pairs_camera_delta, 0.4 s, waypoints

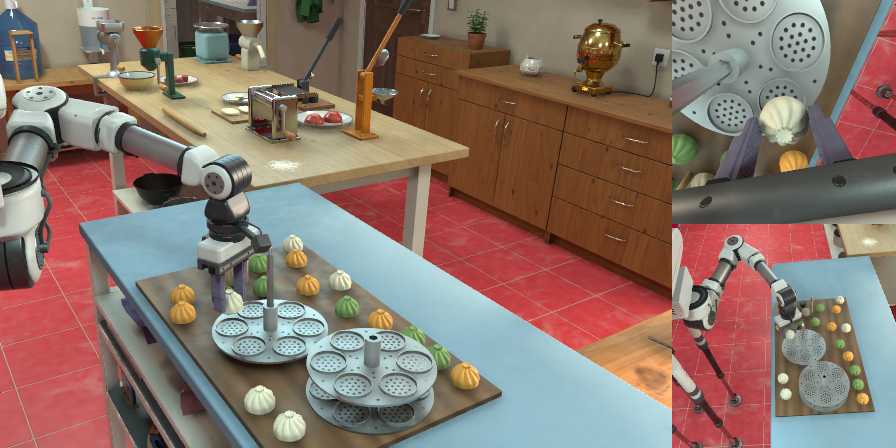R -186 129 1201, -3 92 39, -48 33 -82, 47. Base. Camera 706, 4 -92 -40

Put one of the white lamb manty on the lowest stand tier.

position x=+2 y=+30 z=+14 rotation rx=+0.5 ry=+0.2 rz=-0.2 grip=-3 | base forward=+0 left=+1 turn_left=+0.0
